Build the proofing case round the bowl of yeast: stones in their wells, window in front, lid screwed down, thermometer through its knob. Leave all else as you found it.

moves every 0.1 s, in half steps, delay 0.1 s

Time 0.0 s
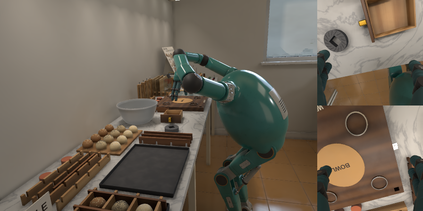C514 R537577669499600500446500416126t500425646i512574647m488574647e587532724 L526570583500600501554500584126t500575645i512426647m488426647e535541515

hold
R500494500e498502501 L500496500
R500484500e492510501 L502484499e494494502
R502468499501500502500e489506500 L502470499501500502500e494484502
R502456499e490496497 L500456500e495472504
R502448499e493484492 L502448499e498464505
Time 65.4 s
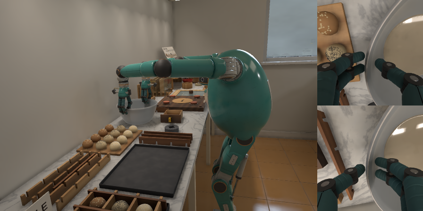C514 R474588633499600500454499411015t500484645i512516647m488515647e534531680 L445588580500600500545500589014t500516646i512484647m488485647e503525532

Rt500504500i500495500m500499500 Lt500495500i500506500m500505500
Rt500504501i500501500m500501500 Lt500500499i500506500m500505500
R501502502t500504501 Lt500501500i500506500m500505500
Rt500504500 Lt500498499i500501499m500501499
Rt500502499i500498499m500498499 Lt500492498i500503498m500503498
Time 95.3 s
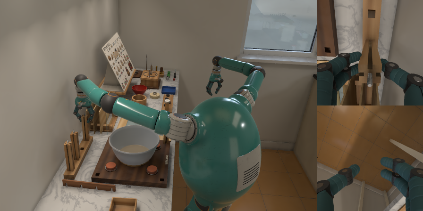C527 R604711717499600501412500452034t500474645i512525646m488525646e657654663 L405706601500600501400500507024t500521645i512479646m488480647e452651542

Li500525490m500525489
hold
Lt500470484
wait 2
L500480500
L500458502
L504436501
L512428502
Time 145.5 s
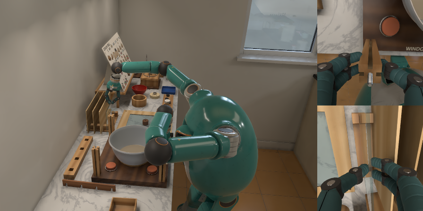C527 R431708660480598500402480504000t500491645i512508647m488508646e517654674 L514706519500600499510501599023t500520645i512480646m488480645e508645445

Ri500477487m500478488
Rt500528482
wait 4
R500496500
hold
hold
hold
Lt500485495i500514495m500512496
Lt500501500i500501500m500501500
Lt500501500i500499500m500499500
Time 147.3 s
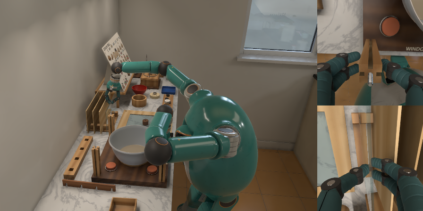C527 R431708660480598500402480504000t500492644i512507646m488508646e517654674 L514706519500600499510501599033t500525645i512475646m488476646e508645445

Li500498500
Lm500499501
R500488500 L500490500
R500468500 L500472500
R500442500 L500446500500492498500
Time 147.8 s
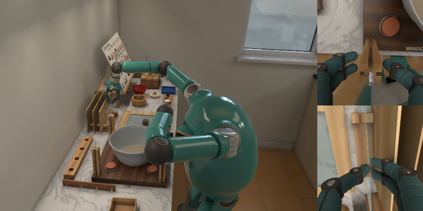C527 R431708660480598500402480504000t500492644i512507646m488508646e517654674 L514706519500600499510501599041t500530645i512471646m488471647e508645445

R502418500 L500424500501480494500
R502402498 L491410491502466488500
R500396498 L476412473507450481500
R505394493500496500500 L461422455511440478500t500509500i500491500m500492500
R513396482500488500500e489466483 L449438443515436479500t500517500i500483500m500483500e559494436
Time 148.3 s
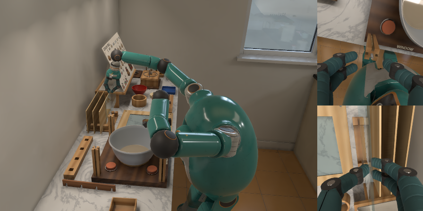C527 R431686660480598500402480504000t500492644i512507646m488508646e515649672 L512686517509600503485498599042t500530645i512471646m488471647e514636441

R524410470500478500500 L444450436517436481500t500524500i500476500m500476500e561500438
R532436461500470500500 L441458432517436481500t500523500i500473500m500473500
R538462456502464498500 L439464430517436481500t500527500i500475500m500474500
R537472454500462498500 L436464429518436483500t500523500i500482501m500482500
R537480454500462498500 L436466429518436483500i500487500m500486499
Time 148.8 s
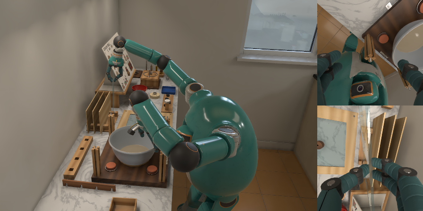C527 R438666652481598497404480483000t500492644i512507646m488508646e515643670 L498672501518594528431492572103t500560646i512440647m488440648e529637426

R539484454500462500500 L438468428518438483500t500506499i500493499m500493499
R539484454500462500500 L443472434518440483500i500496499
R539484454500462498500 L450478441516446485500
R537484454500462498500 L461486455512456488500
R537482454498462498500 L473496470509468493500
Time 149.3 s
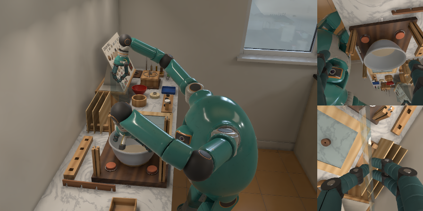C527 R449661639483598491415481450000t500492644i512507646m488508646e518641672 L482663483510585552403497523126t500575645i512426646m488426647e538639419

R537482454498464498500 L487502484506482497500
R539482454500464498500 L495502493502492500500
R537484452500462498500e499490496
R537484452500462498500
R537482454500464500500t500528483i500476487m500477488
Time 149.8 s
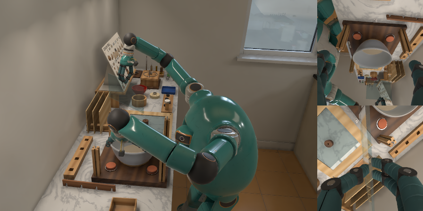C527 R460657626489598486438482424000t500492644i512507646m488508646e518640671 L478663479504582557400500507126t500575645i512426646m488426647e541639418

R537486454500462498500
R537482454498462498500
R537484454498464498500e493486491
R531486463500472500500e497484492
R515492481500486500500 Le502492502
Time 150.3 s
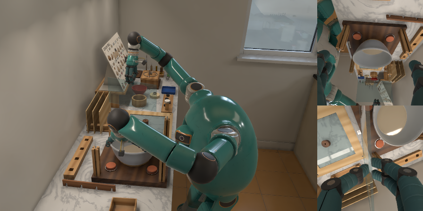C527 R470653614495598482467482407000t500492644i512507646m488507646e516638669 L478663479504582557400500507126t500575645i512426646m488426647e541639418

hold
L500500502
hold
hold
R515492481500484500500
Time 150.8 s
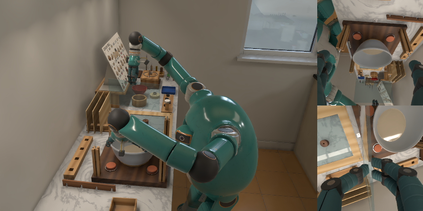C527 R472653612496598482473482405000t500492644i512507646m488507646e516637669 L478663479504582557400500507126t500575645i512426646m488426647e541638418

R531488463500468500500
R535488454500462500500e488488488
R536490456500462498500e488486486
R534492458500464498500e483488482
R532494459500464500500
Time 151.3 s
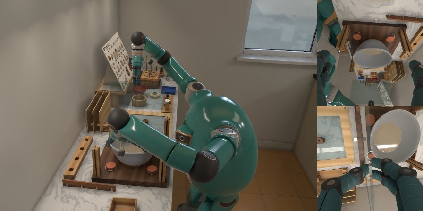C527 R479651603501598482498482402000t500492645i512507646m488507646e513635666 L478663479504582557400500507126t500575645i512426646m488426647e541638418

R532496459500462500500
R532498459500462498500e481488479
R530496461500464500500e487484482
R530496461500464500500e480488477
R530498461500462500500e476492473
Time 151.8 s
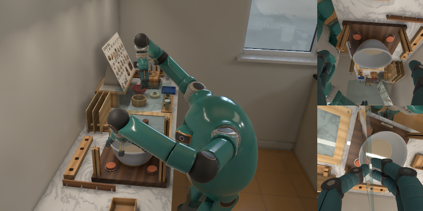C527 R488650592507599484531483407000t500492645i512507646m488507646e508632661 L478663479504582557400500507126t500575645i512426646m488426647e541639418

R530500461500462500500
R530498461500462500500
R530498461500464498500
R530498461500464498500
R532498461500462500500
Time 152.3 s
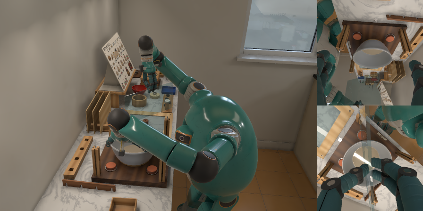C527 R497650582512599488562483423000t500492645i512507646m488507646e501630653 L478663479504582557400500507126t500575645i512426646m488426647e541638418

R530498461500462500500
R530498461500464500500
R530498461502464500500e481482456
R532498459502462500500e492470461
R532498459500462500500e490476459
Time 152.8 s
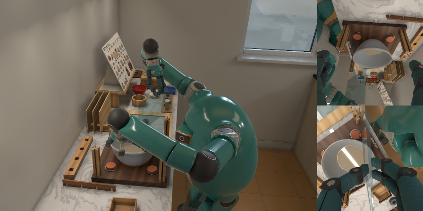C527 R506650572515599494584484449000t500492645i512507646m488507646e494628641 L478663479504582557400500507126t500575645i512426646m488426647e541639418

R532498461500462498500e483488452
R530500461500464498500
R530502461500464500500
R527512466500468500500
R522522472500474500500
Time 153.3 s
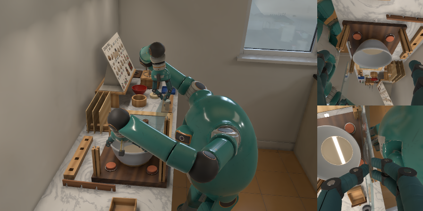C527 R515650561517599501597484481000t500492645i512507646m488507646e490624628 L478663479504582557400500507126t500575645i512426646m488426647e541638418

R512532484500484500500
R505536495
R500524500
hold
hold
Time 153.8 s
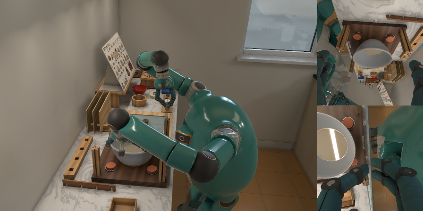C527 R518658557516599503598484493000t500492645i512507646m488507646e487628623 L478663479504582557400500507126t500575645i512426646m488426647e541638418

hold
R498500500
R498506502
R498508502
R498510500
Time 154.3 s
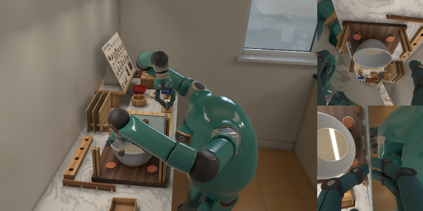C527 R518659557516599503598484493000t500492645i512507646m488507646e487628623 L478663479504582557400500507126t500575645i512426646m488426647e541638418

R498510500
R498510500e502498502
R498508498502502500500
R500508498
R500508498
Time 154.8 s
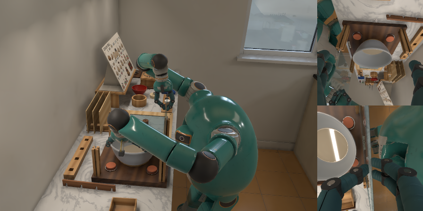C527 R517662558517599503598484493000t500492645i512507646m488507646e486629624 L478663479504582557400500507126t500575645i512426646m488426647e541639418

R500506498
R499502496
R499502496
R499500496
R500502498
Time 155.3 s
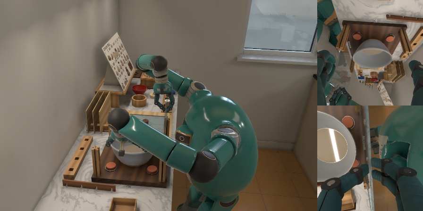C527 R517663557517599503598484492000t500492645i512507646m488507646e486630623 L478663479504582557400500507126t500575645i512426646m488426647e541638418

R500506502498500500500
R501508506496500501500
R501508506494500501500
R501508506
R501510506496500501500
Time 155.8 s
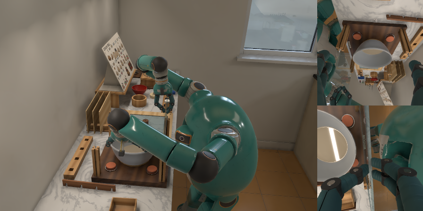C527 R517665557516599501598484493000t500492645i512507646m488507646e486631625 L478663479504582557400500507126t500575645i512426646m488426647e541638418

R501508504
hold
Rt500527483i500476486m500476486
hold
hold
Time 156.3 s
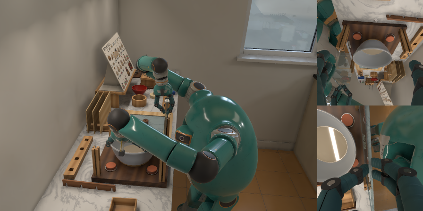C527 R517667558516599500598484493000t500492645i512507646m488507646e486633627 L478663479504582557400500507126t500575645i512426646m488426647e541638418

R500490500500500500500
R500480500
R500474500502500500500
R500472500504498499500
R500472498
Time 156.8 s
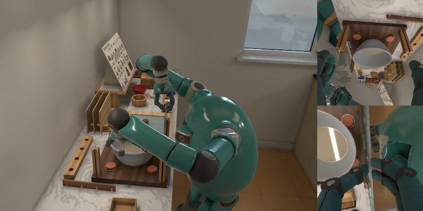C527 R517664558516599501598484493000t500491645i512507646m488507646e486631626 L478663479504582557400500507126t500575645i512426646m488426647e541638418

R501478496502500500500
R502486498
hold
hold
hold
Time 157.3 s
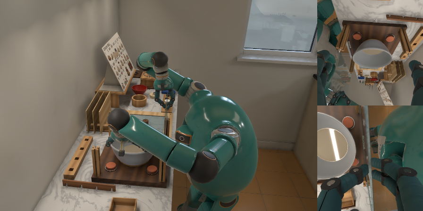C527 R517659558516599502598484493000t500491645i512507646m488507646e487628624 L478663479504582557400500507126t500575645i512426646m488426647e541638418

hold
hold
R498502500
hold
hold
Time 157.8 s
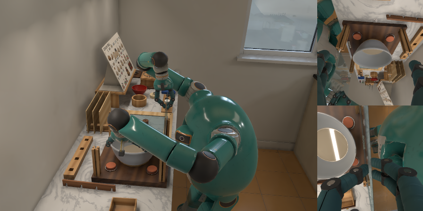C527 R517659558516599502598484493000t500491645i512507646m488507646e487629624 L478663479504582557400500507126t500575645i512426646m488426647e541638418

hold
hold
R502502498502502500500
R504506497
R502510500
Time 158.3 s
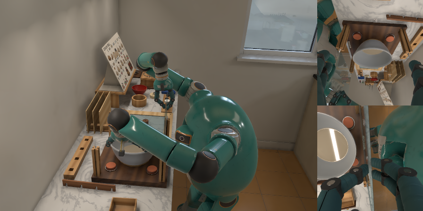C527 R517660558517599503598484492000t500491645i512507646m488507646e487629624 L478663479504582557400500507126t500575645i512426646m488426647e541638418

R500510500502500500500
R500508498
R500508498
R500506498
R499502496
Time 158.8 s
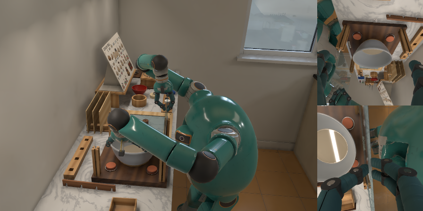C527 R517663557517599504598484492000t500491645i512507646m488507646e486630623 L478663479504582557400500507126t500575645i512426646m488426647e541638418

R499502494
hold
R500504498498500500500
R500506502e502500514
R501508506496500501500
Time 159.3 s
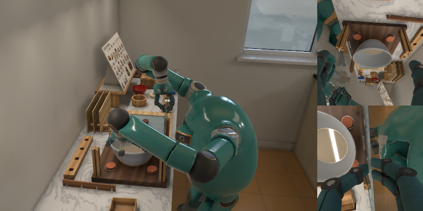C527 R517664556517599503598484492000t500491645i512507646m488507646e485631622 L478663479504582557400500507126t500575645i512426646m488426647e541638418

R501508508496500501500
R501508506496500501500
R501508506496500501500
R501506504
R500502502
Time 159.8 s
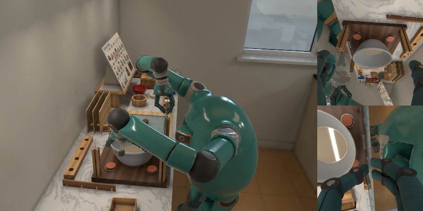C527 R517667558516599500598484492000t500491645i512507646m488507646e486632626 L478663479504582557400500507126t500575645i512426646m488426647e541639418

hold
Ri500477487
hold
hold
R500492500
R500482500500500500500
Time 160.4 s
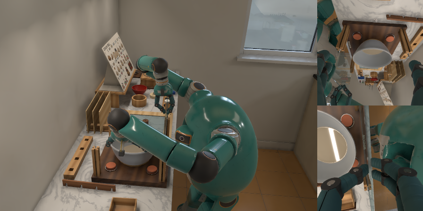C527 R518667558516599500598484492000t500491645i512507646m488507646e486632626 L478663479504582557400500507126t500575645i512426646m488426647e541639418

R500474500502500500500
R500472500
R500474498502500500500
R499476496504500499500
R499484496
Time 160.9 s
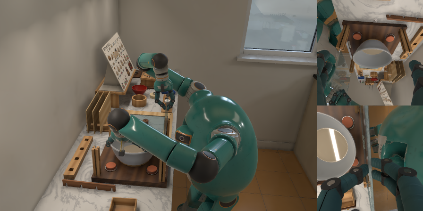C527 R517661558517599502598484492000t500491645i512507646m488507646e487629625 L478663479504582557400500507126t500575645i512426646m488426647e541638418

hold
hold
hold
R500500502
R502504502
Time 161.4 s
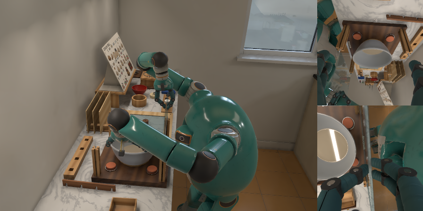C527 R517659558516599503598484492000t500491645i512507646m488507646e487628623 L478663479504582557400500507126t500575645i512426646m488426647e541639418

R504508499498500500500
R502510500
R500510500500500500500
R500508498
R500506498
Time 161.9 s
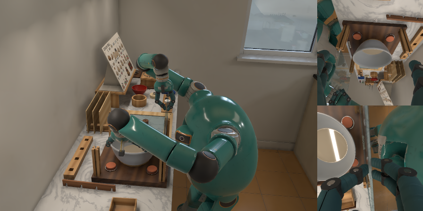C527 R518662558516599502598484492000t500491645i512507646m488507646e486629624 L478663479504582557400500507126t500575645i512426646m488426647e541639418

R500506498
R499504496
R501502494
hold
R500504500
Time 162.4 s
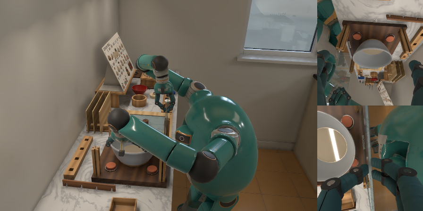C527 R518664557516599502598484492000t500491645i512507646m488507646e486630623 L478663479504582557400500507126t500575645i512426646m488426647e541639418

R499506504498500500500
R499508506496500501500
R501508506496500501500
R501508506496500501500
R501508506496500501500e505504517
